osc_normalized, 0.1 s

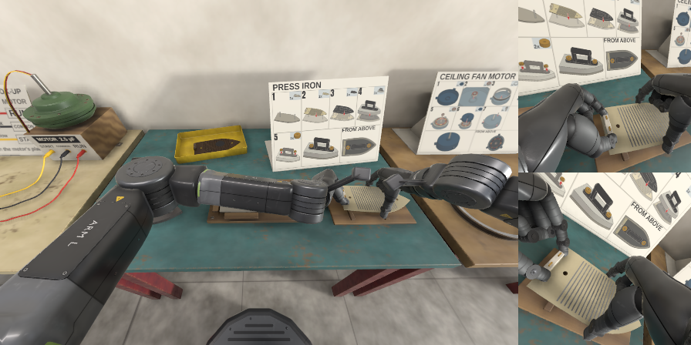R 457 -339 60, 0 0 -100, 100 -1 0, 61, tips 16 -6 125, 15 95 126, 7 45 63, -10 42 57, -22 41 51. L 459 -240 72, 1 -71 -71, -100 -1 0, 17, tips 15 -25 124, 15 -69 125, 6 -45 63, -10 -43 56, -22 -42 51. Base. Head 0 37. Camera 164 -3 480, 68 0 -73, 0 -100 0

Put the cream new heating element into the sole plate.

[0.000, 0.003, 0.018, 0.000, 0.000, 0.000, 0.04, 0.000, 0.000, 0.000, 0.000, 0.000, 0.000, 0.000, 0.000, 0.000, 0.000, 0.000, 0.000, 0.000, 0.000, 0.000, -0.002, 0.002, 0.018, 0.000, 0.000, 0.000, 0.96, 0.000, 0.000, 0.000, 0.000, 0.000, 0.000, 0.000, 0.000, 0.000, 0.000, 0.000, 0.000, 0.000, 0.000, 0.000, 0.000, 0.000, 0.000, 0.000, 0.000]
